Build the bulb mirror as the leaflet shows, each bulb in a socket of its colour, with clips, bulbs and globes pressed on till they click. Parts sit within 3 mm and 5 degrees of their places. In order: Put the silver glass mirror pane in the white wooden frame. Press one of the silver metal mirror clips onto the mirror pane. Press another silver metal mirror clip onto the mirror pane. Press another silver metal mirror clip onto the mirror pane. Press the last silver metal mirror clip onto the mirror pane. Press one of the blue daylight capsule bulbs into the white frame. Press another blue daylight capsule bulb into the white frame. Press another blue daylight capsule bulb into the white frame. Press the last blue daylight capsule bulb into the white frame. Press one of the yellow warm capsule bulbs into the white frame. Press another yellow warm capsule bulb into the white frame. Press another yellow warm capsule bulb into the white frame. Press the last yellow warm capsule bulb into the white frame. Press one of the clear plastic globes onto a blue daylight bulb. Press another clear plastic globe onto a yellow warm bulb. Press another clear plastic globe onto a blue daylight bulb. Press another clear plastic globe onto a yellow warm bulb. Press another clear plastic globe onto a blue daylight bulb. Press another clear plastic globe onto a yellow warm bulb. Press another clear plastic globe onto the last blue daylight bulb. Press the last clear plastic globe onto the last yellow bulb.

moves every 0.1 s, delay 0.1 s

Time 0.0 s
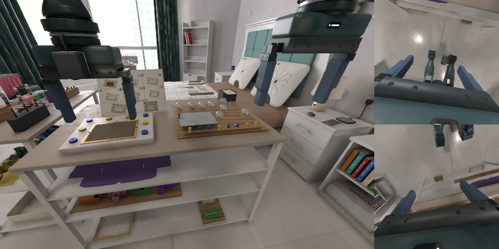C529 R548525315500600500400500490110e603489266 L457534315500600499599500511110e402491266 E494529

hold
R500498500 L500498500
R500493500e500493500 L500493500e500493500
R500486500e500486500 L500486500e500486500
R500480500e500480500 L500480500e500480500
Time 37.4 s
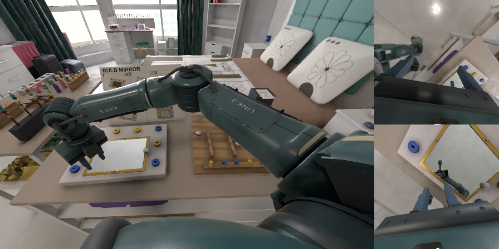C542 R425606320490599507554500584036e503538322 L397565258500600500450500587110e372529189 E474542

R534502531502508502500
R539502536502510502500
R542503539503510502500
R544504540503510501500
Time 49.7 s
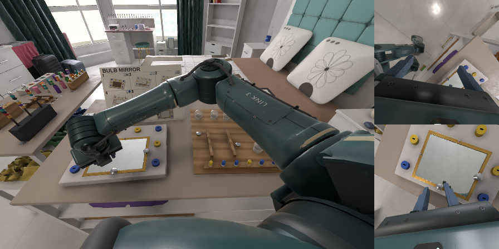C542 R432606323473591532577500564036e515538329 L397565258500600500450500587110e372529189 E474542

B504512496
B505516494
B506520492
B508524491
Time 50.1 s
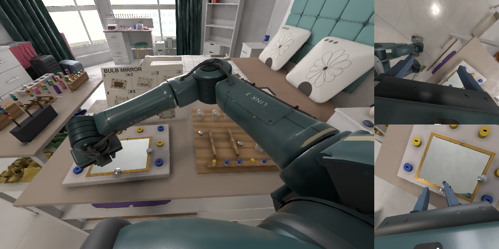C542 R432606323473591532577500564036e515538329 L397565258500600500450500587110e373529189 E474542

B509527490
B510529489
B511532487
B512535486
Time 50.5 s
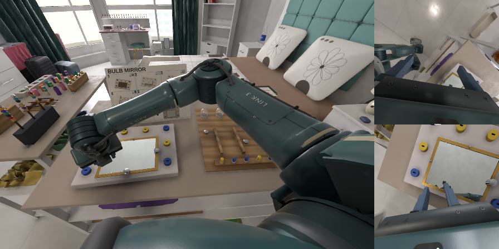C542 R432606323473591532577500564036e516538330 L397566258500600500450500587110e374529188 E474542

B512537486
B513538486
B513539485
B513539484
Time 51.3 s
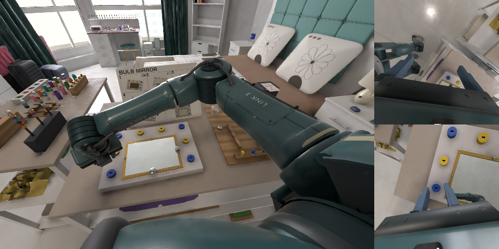C542 R432606323473591532577500564036e516538330 L397566258500600500450500587110e375529188 E474542

B512535487
B511533488
B510530488
B509528489
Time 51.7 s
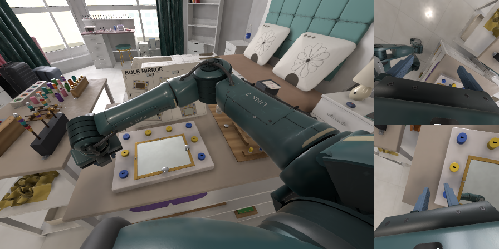C542 R432606323473591532577500564036e516538330 L397566258500600500450500587110e374529188 E474542

B508524490
B507521492
B506517493
B504513495
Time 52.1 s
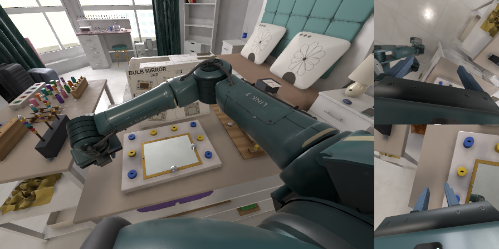C542 R432606323473591532577500564036e516538329 L397566258500600500450500587110e374529189 E474542

B503509497
B502506498
hold
hold
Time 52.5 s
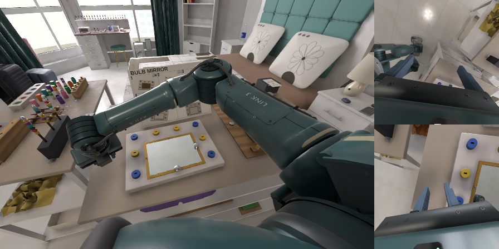C542 R432606323473591532577500564036e515538329 L397566258500600500450500587110e373529189 E474542

hold
hold
hold
R512501507499499499500
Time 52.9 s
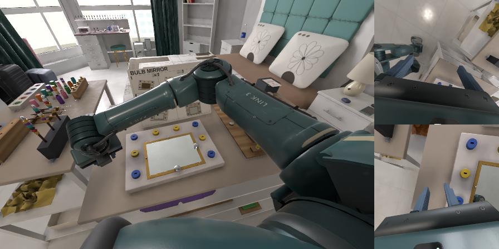C542 R432606323473591532577500564036e515538329 L397566258500600500450500587110e372529189 E474542

R525502514
R537503522498498498500
R544503526497497497500
R549504528497497496500
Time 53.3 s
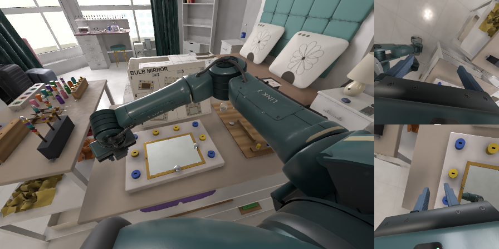C542 R443607329475592530575500566036e524537333 L397566258500600500450500587110e372529189 E474542

R550504528497497496500e550497509
R548504528497497496500e547495505
R549504528497498496500e548497502
R549505528497498496500e547499499
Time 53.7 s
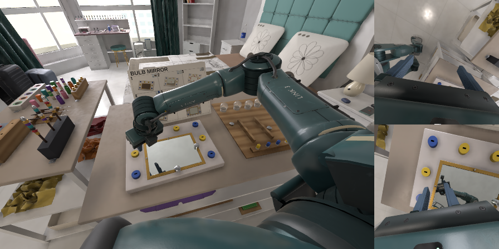C542 R464609341479595524572499569036e545536337 L397566258500600500450500587110e372529189 E474542

R549504528497497497500e544500496
R549503528498497497500e542501494
R549503528498497496500e539501492
R549505529497498496500e537499490
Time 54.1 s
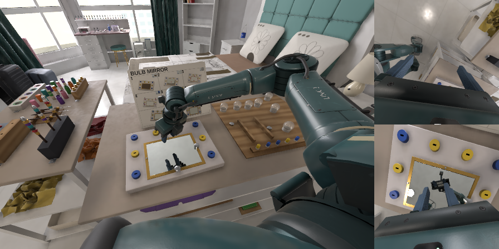C542 R485611352482597519569499572036e565537336 L397567258500600500450500587110e372530189 E474542

R549505529497498496500
R549502528498497496500
R550503528497497496500
R549504528497497496500
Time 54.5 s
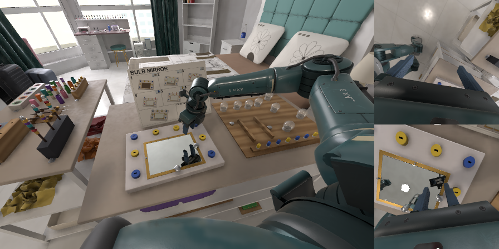C542 R506611363487598514566498575036e579536331 L397565258500600500450500586110e372529189 E474542

R549504529497497496500
R549504528498497496500
R550504528498497496500e512499493
R549504528497497496500
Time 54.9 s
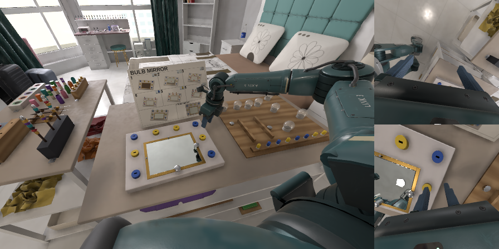C542 R527613375491599508563499578036e588538327 L397565258500600500450500587110e372529189 E474542

R549504529497498497500
R549505528497498496500
R549504527498497496500
R545504526498497496500
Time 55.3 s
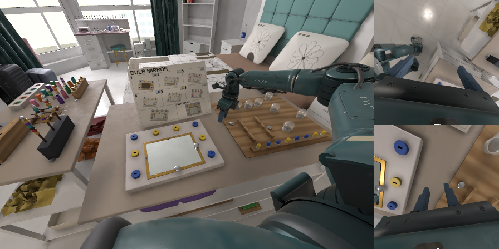C542 R548615387496600503560500580036e591539325 L397566257500600500450500587110e372529189 E474542

R539505522498497496500
R527506516
R517506510
R508504505
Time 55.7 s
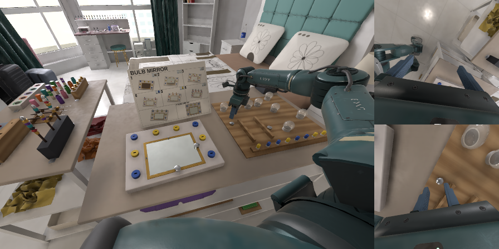C542 R563617394500600500558500582036e588541327 L397566257500600500450500587110e372529189 E474542

R502502501500500500500
R500500500
R500500500
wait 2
R500509500
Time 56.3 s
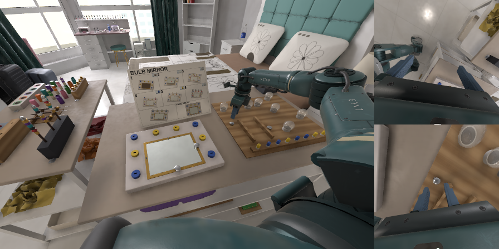C542 R564618395500600500558500582036e588542327 L397566258500600500450500587110e372529189 E474542

R500519500
R500525500
R501525499
R501523499
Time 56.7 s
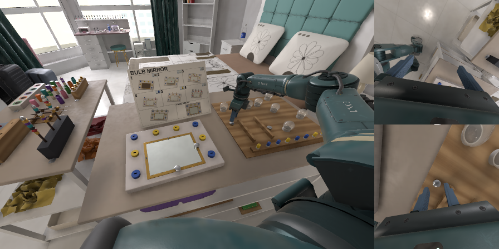C542 R564624395500600500557500582036e586545328 L397566258500600500450500587110e372529189 E474542

R501519500
R500511500
hold
R500500500
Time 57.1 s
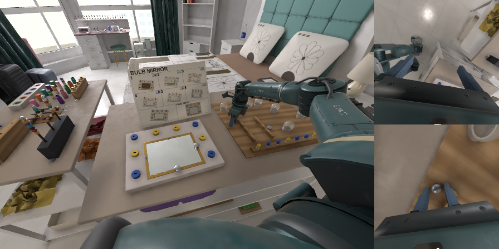C542 R564632395500600500557500582036e584548328 L397566257500600500450500587110e372529189 E474542

R501500500500500499473
R500500500
hold
hold
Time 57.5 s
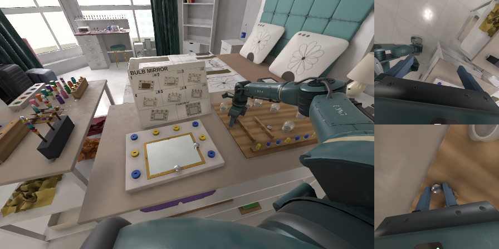C542 R564632395501600500557500582026e584548328 L397566258500600500450500587110e372529189 E474542

hold
hold
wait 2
R500487500
R499473500
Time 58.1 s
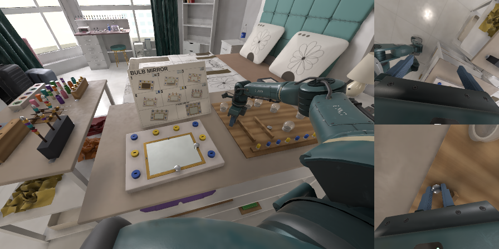C542 R564632395501600500557500582023e584548328 L397566258500600500450500587110e372529189 E474542

R491463497e508479497
R479463492
R465474487
R455488484499499501500
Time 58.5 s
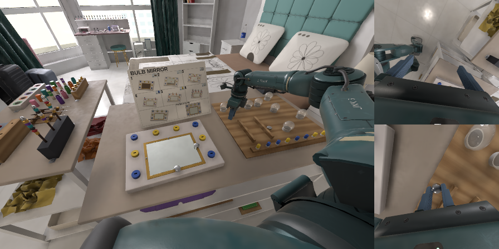C542 R558618393501600501558499582023e587541327 L397566258500600500450500587110e372529189 E474542

R449496483
R448499483
R447500482
R447500482
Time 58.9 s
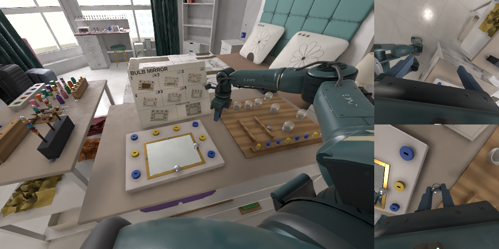C542 R537616386500600500557500582023e583540330 L397566258500600500450500587110e372529189 E474542

R447500482
R448500482499499501500e471496510
R449500482
R449500482
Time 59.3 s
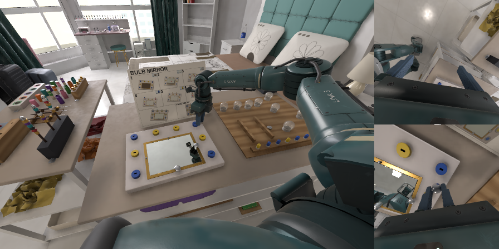C542 R515615379500600500556500583023e573538334 L397565257500600500450500587110e372529189 E474542

R448500482
R450500483
R454501484500499500500
R460502486
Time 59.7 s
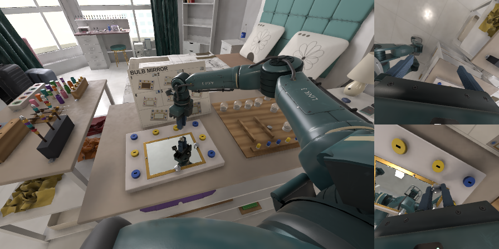C542 R494615372500600500556500583023e558538337 L397565258500600500450500586110e372529189 E474542

R467504488
R474506491
R484507495
R492507498
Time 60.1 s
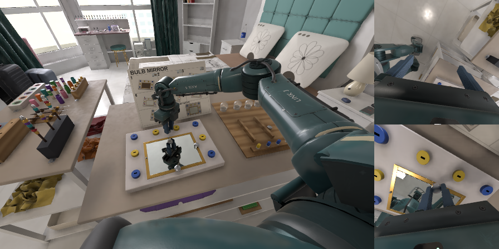C542 R481617367500600500555500583023e547540337 L397565258500600500450500587110e372529189 E474542

R497505499
hold
hold
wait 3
R502505498
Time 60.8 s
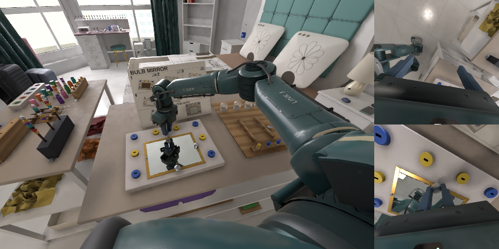C542 R479619367500600500555500583023e544541337 L397565258500600500450500587110e372529189 E474542

R504510495
R504512495499500500500
R503511496
R501511498
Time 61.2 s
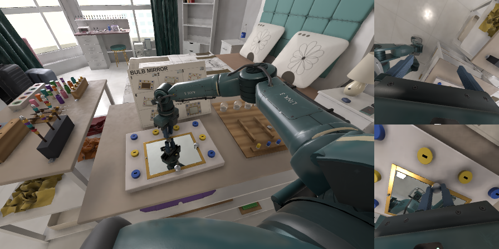C542 R481623365500600500555501583023e545543337 L397565258500600500450500587110e372529189 E474542

R500509499
R500506500
hold
hold
R501506500
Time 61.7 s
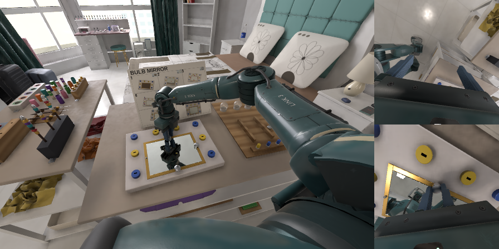C542 R481625365500600500555500583023e545544337 L397565258500600500450500587110e372529189 E474542

R501510499
R502513499
R503516499
R503516499
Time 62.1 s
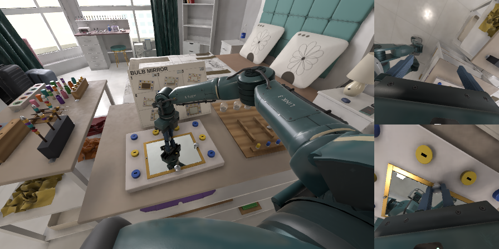C542 R481626365499600500555500583023e545545338 L397565258500600500450500587110e372529189 E474542

hold
hold
R502507500
R501501500499500499513
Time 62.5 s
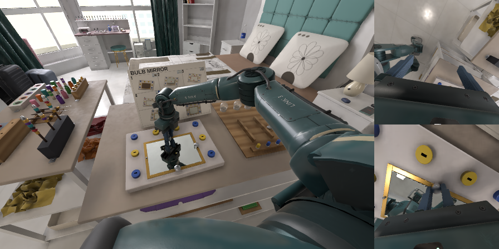C542 R481626365499600501555500583023e545545338 L397565258500600500450500587110e372529189 E474542

R501500500
hold
hold
hold
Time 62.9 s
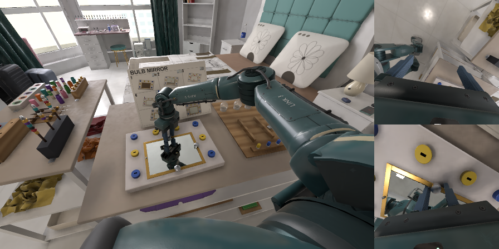C542 R481626365500600500555500583036e546545337 L397565258500600500450500586110e372529189 E474542

hold
R500486500
R504473501
R522473504500497500500e524481500 Le500499500
R543483508500494500503
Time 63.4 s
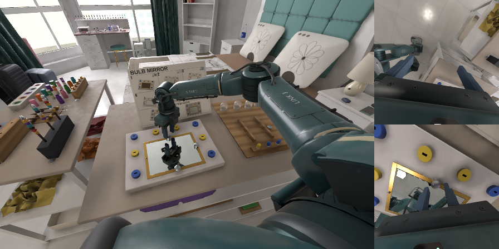C542 R482619365499600500555500584036e547542337 L397565258500600500450500587110e372529189 E474542

R555493511501492500500
R557498511501492500500
R557500510500492500500
R556500510500492499500
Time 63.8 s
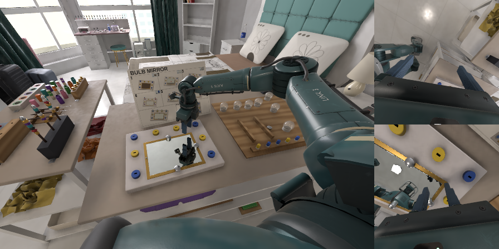C542 R505616369499600500545500589039e566538336 L397566257500600500450500587110e372529189 E474542

R557500511500492499500
R557500511500492499500
R557501510501492500500e536498482
R556500510501492500500
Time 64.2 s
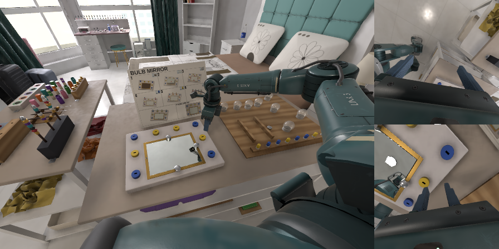C542 R529616373500600500534500594039e583539330 L397566258500600500450500587110e372529189 E474542

R557500511501492499500
R557501511500492499500
R557501510500492499500
R557500510500492499500
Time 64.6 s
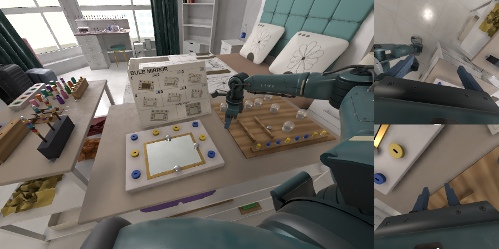C542 R553617377500600500523500597039e596539322 L397566258500600500450500587110e372529189 E474542

R557500510501492499500
R557500511501492500500
R557500511501491500500
R556500510500491499500
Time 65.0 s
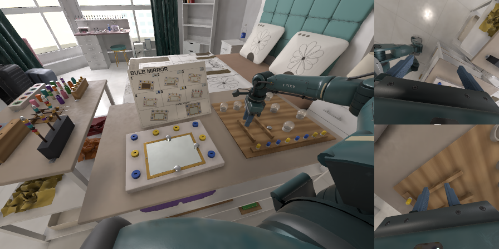C542 R577617381499600500511500599039e604540315 L397566258500600500450500587110e372529189 E474542

R557501510500492499500
R556501511500492499500
R553502509501491499500e497500503 Le500501500
R545502508501492499500
